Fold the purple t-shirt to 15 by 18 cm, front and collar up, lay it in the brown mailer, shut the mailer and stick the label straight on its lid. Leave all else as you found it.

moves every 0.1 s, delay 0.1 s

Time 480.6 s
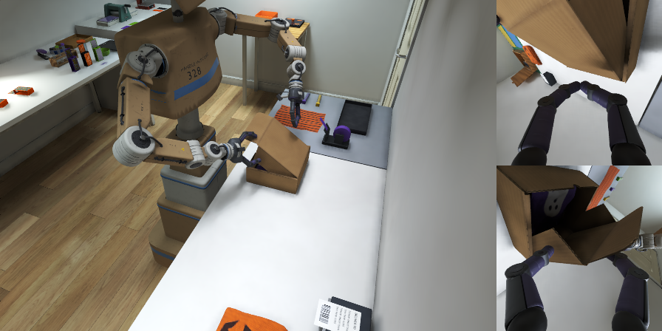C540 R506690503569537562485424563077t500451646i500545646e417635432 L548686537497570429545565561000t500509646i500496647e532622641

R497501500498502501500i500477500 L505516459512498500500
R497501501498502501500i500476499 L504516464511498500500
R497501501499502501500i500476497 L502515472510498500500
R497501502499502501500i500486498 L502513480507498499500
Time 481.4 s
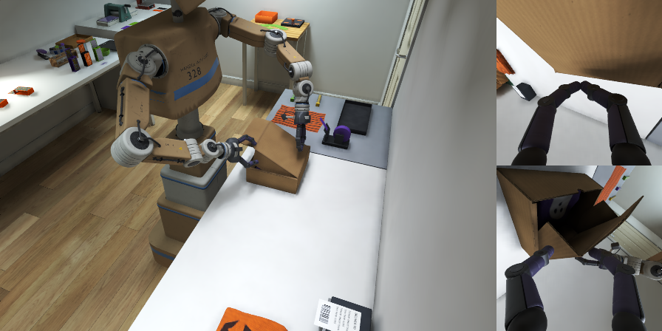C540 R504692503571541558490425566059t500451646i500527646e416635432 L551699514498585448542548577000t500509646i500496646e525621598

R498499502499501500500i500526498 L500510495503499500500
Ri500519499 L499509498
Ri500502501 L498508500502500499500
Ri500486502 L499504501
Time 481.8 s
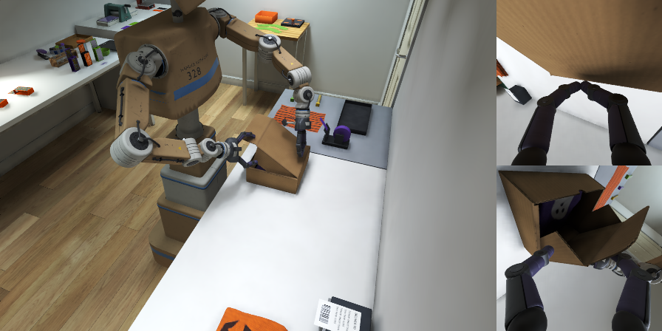C540 R504692503571542556491426566086t500451646i500554645e416635432 L552704512498587451542545579000t500509646i500496646e519623588

Ri500480501
Ri500471499
Ri500471496
Ri500472494
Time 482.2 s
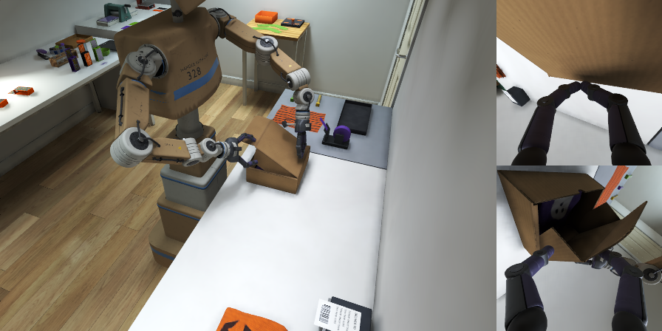C540 R504692503571542556491426566065t500451646i500533646e416635432 L552705511499588452542544579000t500509646i500496646e516624584

Ri500481495
Ri500497500 L498498504
Rt500501500i500518504 L497498505
Ri500531505
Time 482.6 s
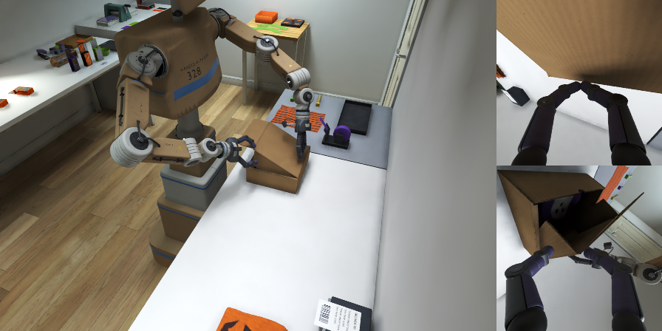C540 R504692503571542556491426566048t500451646i500516643e416635432 L552705512499588452542544579000t500509646i500496646e516624585

Ri500532503
Ri500531499
Ri500517498
Ri500494499
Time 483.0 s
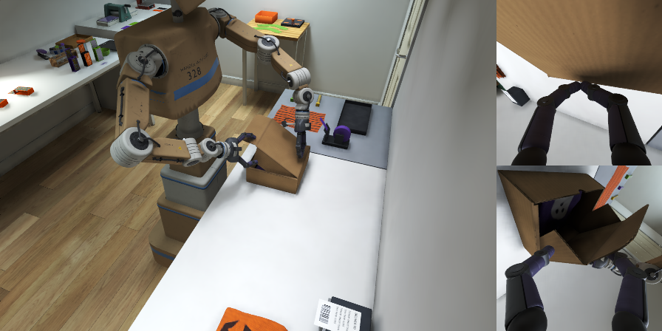C540 R504692503571542556491426566084t500452646i500553647e416635432 L552705512499588452542544579000t500509646i500496646e518624586

Ri500482500
Ri500474499 L498498503
Ri500469496
Ri500470494 L498498503
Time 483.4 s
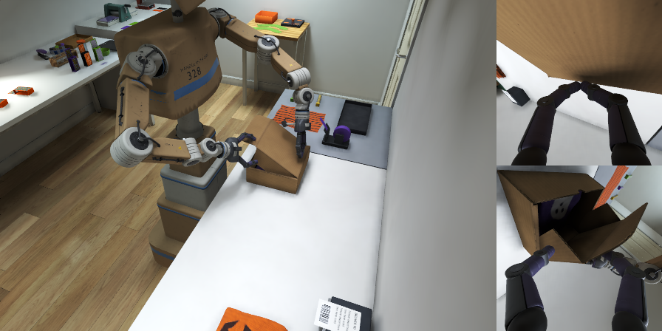C540 R504692503571542556491426566069t500452646i500538646e416635432 L552705512499588452542544579000t500509646i500496646e518624586

Ri500474494
Ri500488498
Ri500507504
Ri500526506 Lt500497499
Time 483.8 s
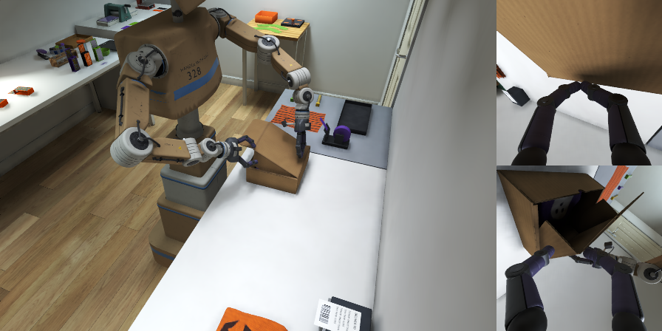C540 R504692503571542556491426566045t500452646i500514642e416635432 L552705512499588452542544579000t500509646i500496646e518624586

Ri500531505
Ri500532501
Ri500528497
Ri500505498
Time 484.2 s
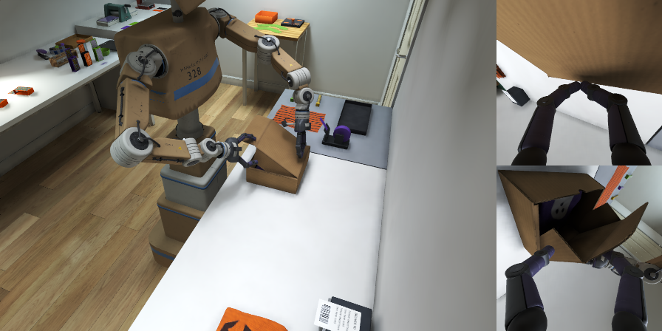C540 R504692503571542556491426566079t500452646i500548648e416635432 L552705512499588452542544579000t500509646i500495646e518624586

Ri500487499 Lt500498499
Ri500480500
Ri500470498
Ri500470495 L497499503
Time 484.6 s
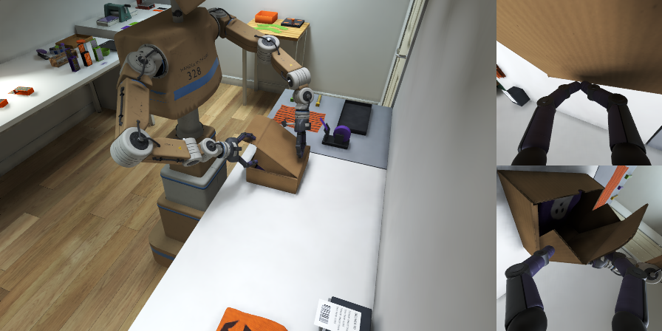C540 R504692503571542556491426566073t500452646i500542646e416635432 L552705512499588452542544579000t500509645i500495646e518624586

Ri500472494 L497500503
Ri500480496 L497500503
Ri500497501 L497500503
Ri500518506 L497500503
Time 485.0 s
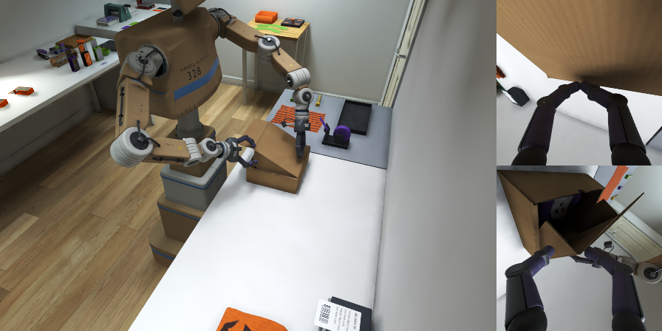C540 R504692503571542556491426566045t500452646i500514642e416635432 L552705512499588452542544579000t500509645i500495646e518624587

Ri500531505 L497501503
Ri500532503
Ri500530499 L497500503
Ri500510498 L497500503
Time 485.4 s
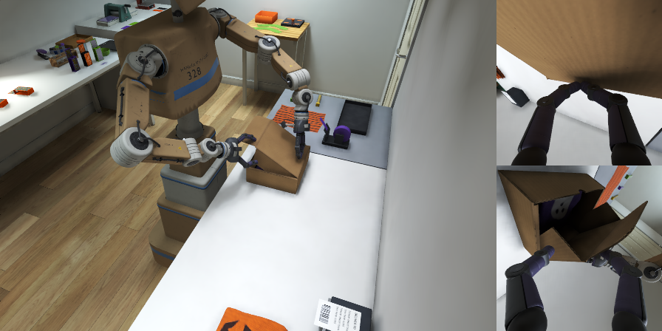C540 R504692503571542556491426566076t500452646i500544648e416635432 L551706512499588452542544579000t500509645i500495646e518625587

Ri500492499 Lt500497499i500505498
Ri500483499 Lt500489495i500517491
Ri500485500 L497500502t500482490i500528482
Ri500485499 L497500502t500483490i500526483
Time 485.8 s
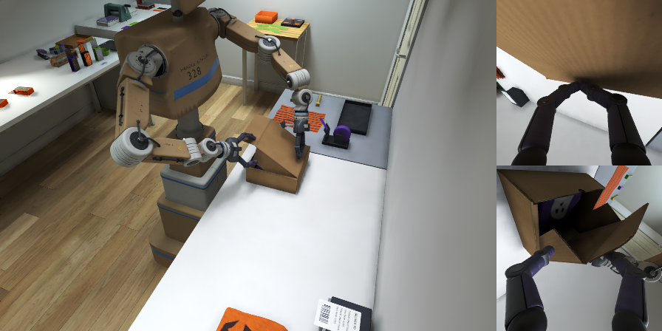C540 R504692503571542556491426566073t500452646i500542647e416635432 L551707512499588452542544579000t500507645i500496646e518625587

Ri500482498 Lt500491495i500516491
Ri500481497 Lt500498498i500506497
Lt500502500i500500499
Ri500495500
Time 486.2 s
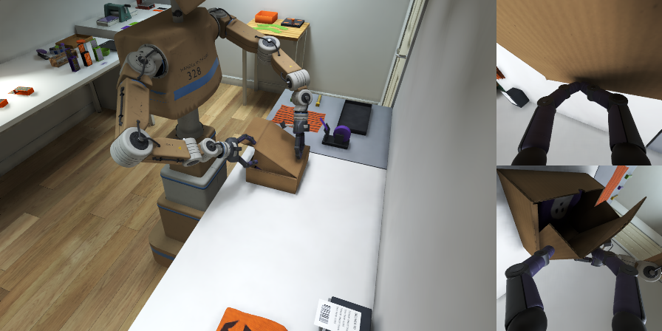C540 R504692503571542556491426566056t500452646i500525645e416635432 L551707512499588452542544579000t500508644i500496645e518625587

Ri500508502 Lt500501500i500501500
R498498500t500506500i500504502 Lt500504501i500496502
R496493496500501501500 L498499503i500497502
R494488491501501501500t500505500i500500501
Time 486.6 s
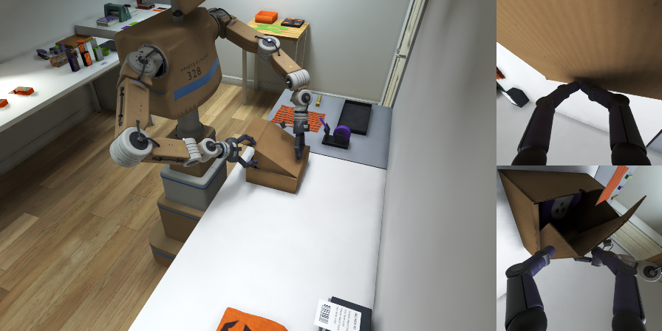C540 R503692502571542556491426566056t500455646i500527647e415635432 L551707512499588452542544579000t500509644i500493646e518625587

R493487490t500505500i500501500 Li500500501
R492488490501500501500t500505500i500501500 L498500503t500502502i500501500
R493489492501501501500t500505500i500500499 Li500502500
R493491493502501501500t500505500 L497500503t500500499i500510495
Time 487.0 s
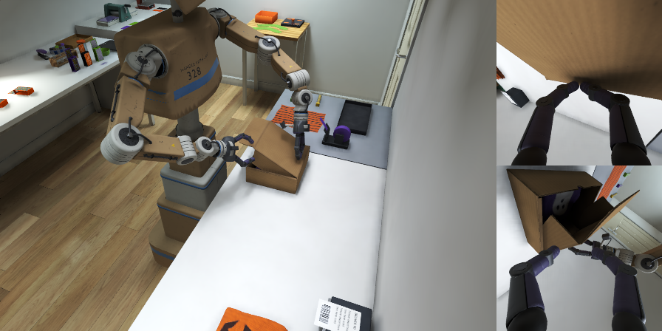C540 R501687498571542556493425565050t500461646i500528647e411631430 L551707512499588452542544579000t500509644i500492647e518625587

R494492493t500505500 Lt500491495i500522487
R494494494502501502500t500505500 Lt500483490i500532478
R494496496502501503500t500505500 L498498502t500484491i500528480
R493498498503502503500t500505500 L498498502t500491495i500519488
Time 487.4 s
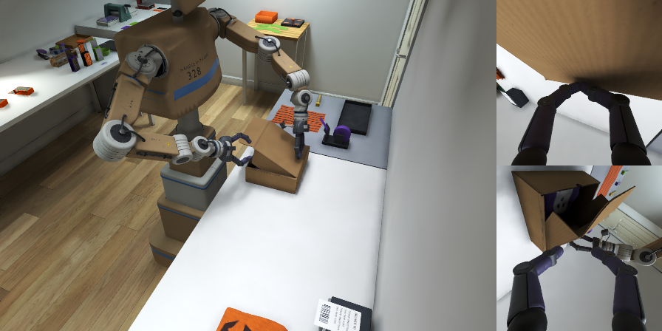C540 R498685495571542556496423563043t500467646i500527646e407628429 L551707512499588452542544579000t500508643i500497645e518625588

R490498501505503504500t500505500 L498499503t500498499i500510495
R486499504506503505500t500505500 L497500503t500505502i500500499
R483499507506503505500t500505500 Lt500505502i500499500
R481499509506503505500t500505500 Li500501499
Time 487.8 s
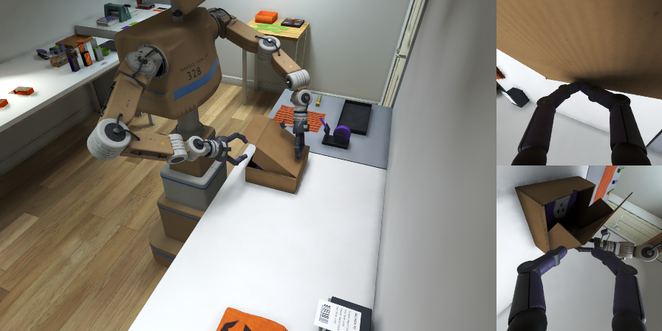C540 R494685495571543556504418558037t500473646i500527646e403626429 L551707512499588452542544579000t500508642i500496645e518625588

R480499511506503505500t500505500 L498500503t500496498i500514492
R480500512506503505500t500505500 Lt500488493i500526483
R482500512507504505500t500505500 Lt500486491i500527481
R485500512506504504500t500505500 Lt500490494i500521486
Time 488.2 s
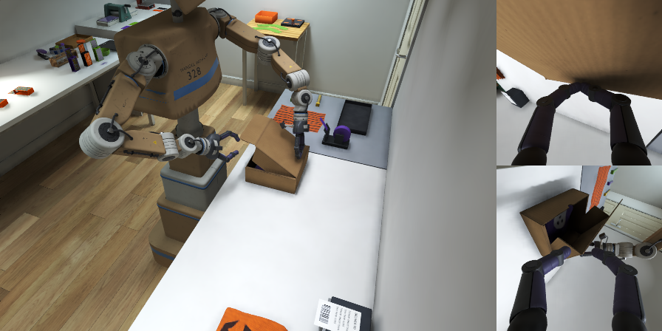C540 R486685499570543557512414550031t500479646i500527646e399626429 L551707512499588452542544579000t500508641i500497644e518625587

R487500513506503504500t500505500 Lt500497498i500512493
R490501515506503504500t500505500 Lt500504501i500502499
R493502518505503505500t500505500 L498499503t500508503i500496502
R495503521505503505500t500505500 L498500503
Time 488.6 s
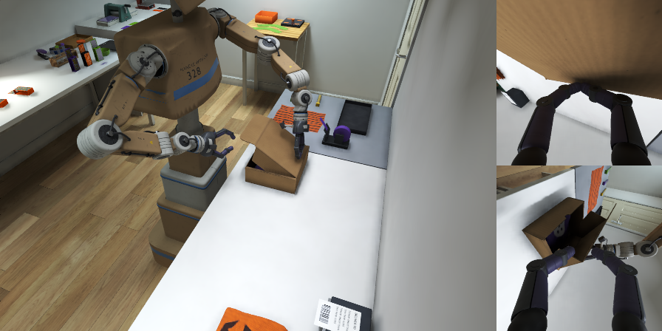C540 R481686504571542557520411541025t500486646i500527646e397627430 L550707512499588452542544579000t500509641i500497644e518626587

R498503523505503504500t500505500 Lt500501501i500505498
R500504522506503504500t500505500e515515503 Lt500492496i500520488
R501503521506503504500t500505500 Lt500486493i500528481
R503502520505502504500t500501499i500499500 Lt500487493i500524483
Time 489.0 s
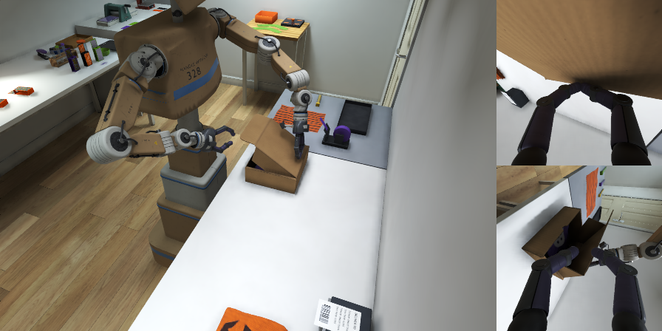C540 R480688512570542557528410533019t500492646i500527646e401633431 L551708512499588452542544579000t500509641i500498643e518626588

R503501519503502503500t500506497i500488498 Lt500494497i500515491
R504502518502501502500t500502500i500496500 Lt500501501i500506497
R505501519501501501500i500496501 Lt500508503i500496502
R507501519501501501500i500498501 Lt500508503i500495502
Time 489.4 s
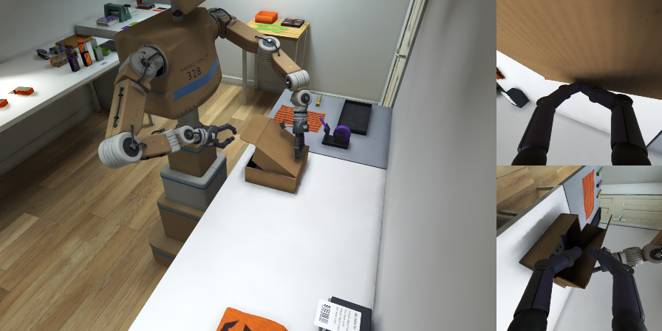C540 R482689520570542558532409528008t500496645i500521646e407639433 L550708512499588452542544579000t500509640i500497644e518626588

R507500519501501501500i500496501 L498500503i500497501
R508500519501501501500i500495500 Lt500496499i500513493
R510500519501501501500i500495500 Lt500487495i500526484
R509500516501501501500i500495500 Lt500486493i500527482
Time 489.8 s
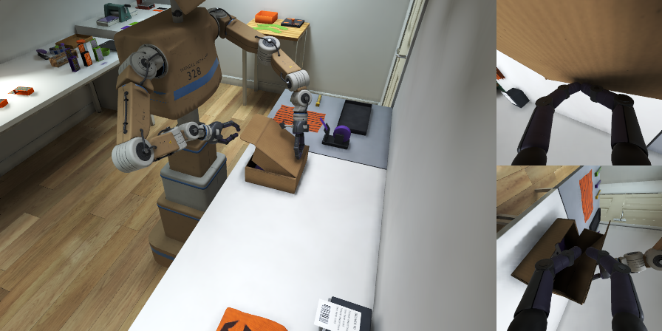C540 R486690527570543557534410526006t500495646i500518647e413646437 L550708512499588452542544579000t500509640i500497643e518626588

R505500510501500501500i500495500 L498499502t500491496i500520488
Ri500495500 Lt500498499i500511494
Ri500495500 Lt500504502i500502500
Ri500495500 Lt500508503i500496502
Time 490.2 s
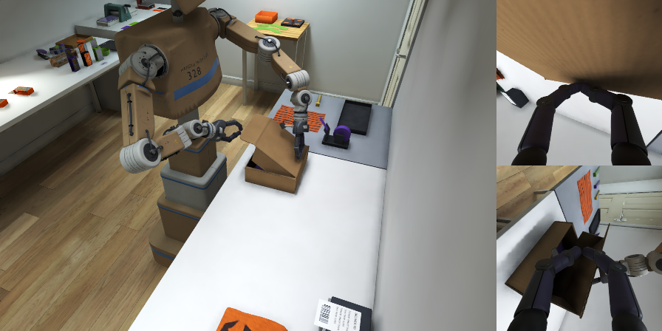C540 R488690531570543558535410524000t500495646i500512647e417649439 L550708512499588452542544579000t500508640i500497643e518626587

Ri500495500 L498500503i500496502
Ri500494500 Lt500502501i500505497
R500499502t500506497i500491496 Lt500492497i500519488
Rt500513494i500481490 L498500503t500486493i500527481
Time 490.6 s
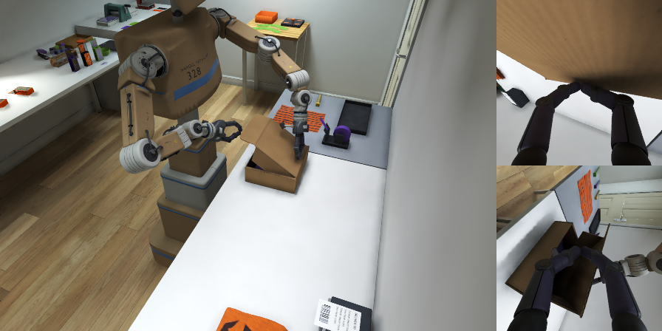C540 R488690531570543558535410524000t500494646i500508648e417649439 L550708512499588452542544579000t500509640i500496644e518626588

Rt500507497i500491495 L498499502t500488494i500523484
Rt500503499i500495498 Lt500495498i500515492
Ri500496498 L498499502t500502501i500505498
R499499502 Lt500508504i500496503
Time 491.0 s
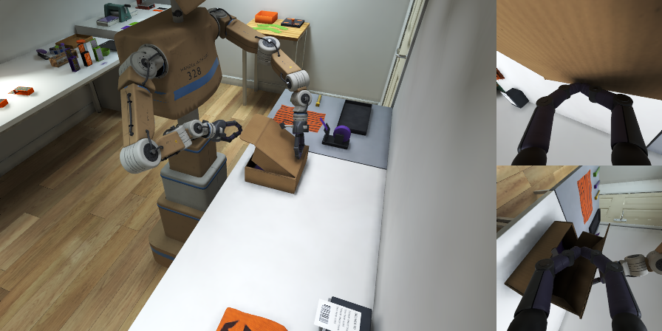C540 R488690531570543558535410524000t500495646i500508647e417649439 L550708512499588452542544579000t500508640i500497643e518626587

Lt500509504i500495503
Rt500502499 Lt500504502i500503499
Rt500502498 Lt500494497i500518489
Lt500486493i500528480
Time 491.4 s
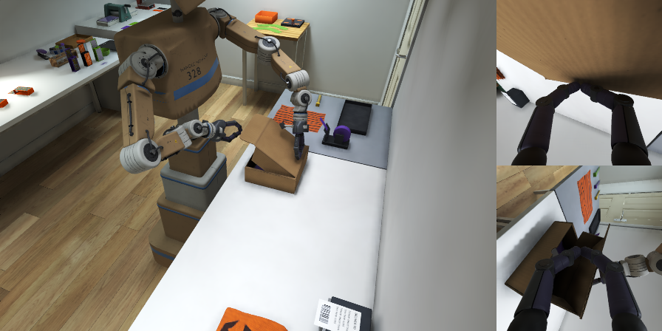C540 R488690531570543558535410524000t500495646i500508647e417649439 L550708512499588452542544579000t500509640i500496645e518626587

Li500525483
Ri500496498 Lt500494498i500516491
Lt500501501i500507497
Lt500507504i500497502
Lt500508504i500496502
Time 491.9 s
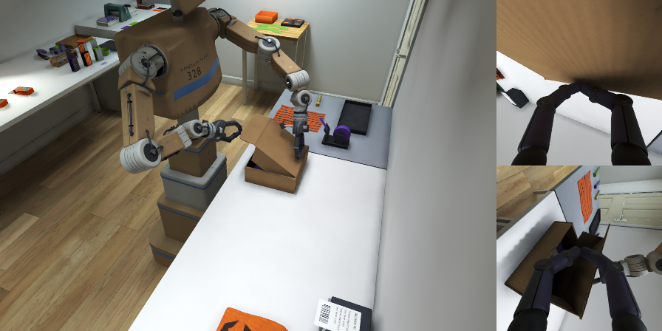C540 R488690531570543558535410524000t500495645i500508646e417649439 L550708512499588452542544579000t500508640i500497644e518626587

L498500503t500508503
Lt500499499i500511494
Rt500502499 Lt500490495i500524484
L498499503t500487493i500526481
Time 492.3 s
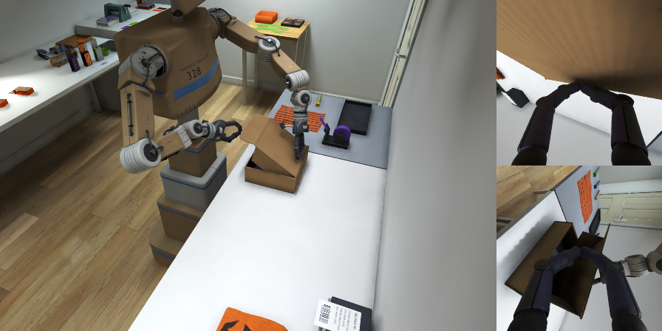C540 R488690531570543558535410524000t500495645i500508646e417649439 L550708512499588452542544579000t500509640i500497644e518626587

Lt500491496i500519487
L498499502t500498499i500510494
Lt500504503i500501500
Lt500509504i500495503
